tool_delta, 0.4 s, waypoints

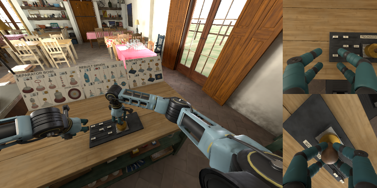R -133 511 361, 0 100 0, -24 0 -97, 9, tips 20 -11 129, 19 14 130, -19 11 129, -19 -13 129. L -313 437 256, -17 89 42, 93 0 38, 33, tips 19 24 131, 19 -24 131, -19 -24 131, -19 24 131. Base. Camera 608, 0 63 77, 100 0 0

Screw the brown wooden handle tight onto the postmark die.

R500500499500500512491t498507497i500485493m500487494r501514493 L500500500500500500499t500500500i500500500m500500500r500500500 B500500500
